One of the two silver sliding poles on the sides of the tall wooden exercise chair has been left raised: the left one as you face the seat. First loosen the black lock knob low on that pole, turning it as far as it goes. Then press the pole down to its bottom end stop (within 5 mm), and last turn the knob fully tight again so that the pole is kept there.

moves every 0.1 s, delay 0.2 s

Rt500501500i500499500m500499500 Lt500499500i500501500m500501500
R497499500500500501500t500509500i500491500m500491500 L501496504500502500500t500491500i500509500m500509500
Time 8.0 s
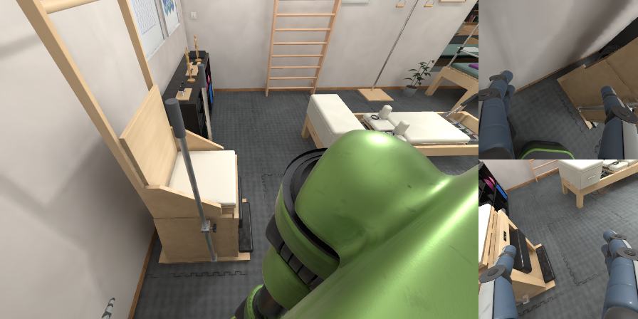C545 R570717364522550584594512469126t500425646i512574647m488574647e512657264 L373717266451564559559474577126t500575645i512426647m488426647e466658190

R492499502500499503500t500512500i500488500m500488500 L503491511500504500500t500488500i500512500m500512500
R483498505499497507500t500511499i500489499m500489499 L506482524501508501500t500489500i500511500m500511500
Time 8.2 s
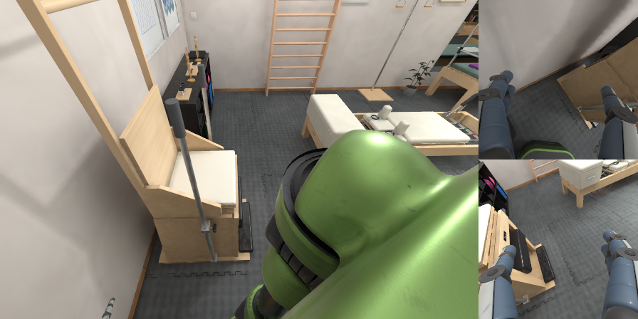C545 R570717364522550584594512469126t500426646i512573647m488573647e512657264 L373717266451564559559474577126t500574646i512427647m488427647e466658190

R474497508499495511500t500510499i500490499m500490499 L510473537501512501500t500489500i500511500m500511500
R464496509498494515500t500511500i500489500m500489500 L516463549501517501500t500489500i500511500m500511500
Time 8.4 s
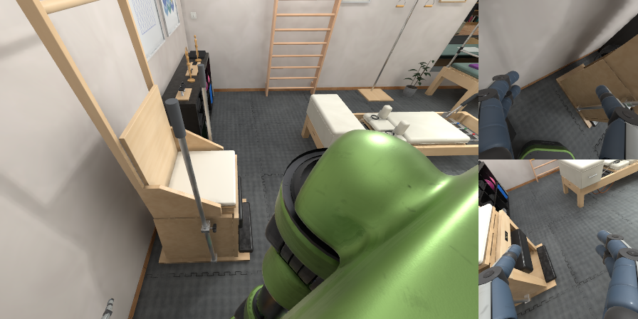C545 R568717365519551584594514470108t500437646i512562647m488562647e512657264 L374715269453564561562474574109t500564646i512438647m488438647e465658190

R457494510498492517500t500512500i500488500m500488500 L522455559501520501500t500489500i500511500m500511500
R452493510497491519500t500512500i500488500m500488500 L527449564501522501500t500489500i500511500m500511500
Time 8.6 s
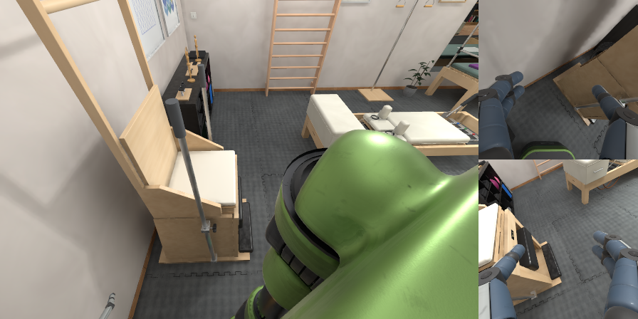C545 R563717367513553584594521472096t500443645i512556646m488556646e512657263 L376710277458563565568474569096t500557646i512444647m488444647e462658190

R449492510497491520500t500512500i500488500m500488500 L531446565501522502500t500489500i500511500m500511500
R448491509496491521500t500512500i500488500m500488500 L534444564501522502500t500489500i500511500m500511500
